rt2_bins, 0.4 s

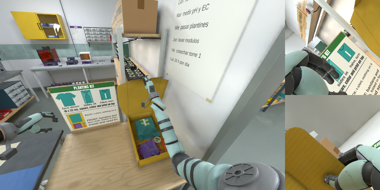R 616 -325 1282, 100 -5 2, -2 1 100, 0, tips 13 42 102, 18 56 104, 4 53 105. L 525 176 1200, 39 -31 -87, -68 53 -50, 25, tips 13 -21 104, 18 -58 105, 4 -58 105. Base. Head -27 30. Camera 82 -40 1534, 76 -39 -52, -45 -89 1

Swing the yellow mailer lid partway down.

0 125 128 120 124 107 128 255 128 128 128 128 128 128 128 127 128 128 128 128 128 128 128 177 128 128 128 128 128 128 128 128 128 128 128 128 128 128
